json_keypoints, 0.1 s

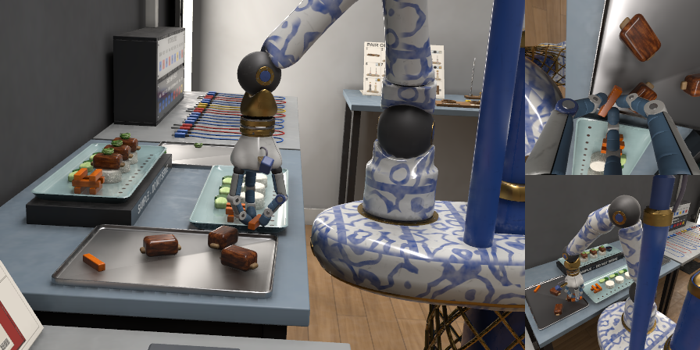R 341 167 62, -1 1 -100, 96 -29 -1, 13, tips 0 -17 147, 11 8 145, -11 8 145. Base. Camera 305 1345 450, 2 -97 -26, -100 -3 5
{"arm": {"points": [341.7, 165.6, 181.8, 325.0, 171.8, 62.0, 356.9, 162.0, 61.7], "thumb": [0.0, -17.1, 146.5], "index": [10.7, 8.2, 144.8], "middle": [-10.9, 8.1, 144.8]}, "base": [0.0, 0.0, 0.000]}

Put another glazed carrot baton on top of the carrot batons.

{"arm": {"points": [348.0, 129.5, 191.6, 337.2, 133.0, 71.7, 357.0, 128.5, 71.5], "thumb": [0.0, -11.2, 144.2], "index": [9.3, 4.7, 143.8], "middle": [-9.0, 4.8, 143.6]}, "base": [0.0, 0.3, 0.000]}
